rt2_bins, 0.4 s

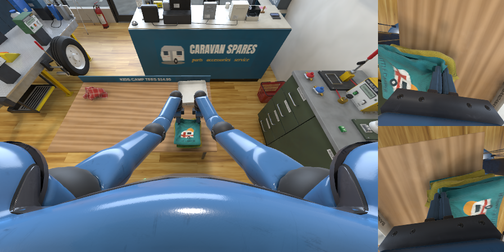R 579 -69 114, -19 0 -98, -98 -1 19, 4. L 578 79 114, -19 0 -98, 98 0 -19, 6. Base. Head 0 62. Camera 94 0 935, 47 0 -88, 0 -100 0

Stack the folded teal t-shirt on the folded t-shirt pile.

0 133 127 128 128 128 128 252 133 128 129 128 128 128 235 128 128 128 128 128
